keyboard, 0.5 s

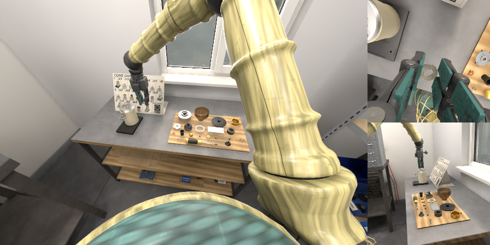R -243 431 628, -1 100 0, 100 1 -10, 23. Camera 665, 0 70 71, 100 0 0

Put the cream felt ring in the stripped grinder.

> a110 r11 w31 q1 x4
